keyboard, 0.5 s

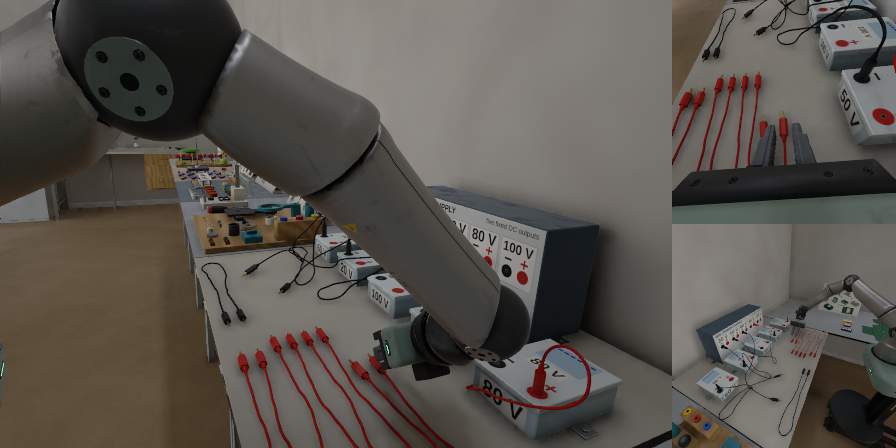R 88 328 527, -31 62 73, 92 0 39, 21. Base. Camera 375, 1 25 97, 100 -3 0

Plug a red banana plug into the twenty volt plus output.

> a8 f16 w15
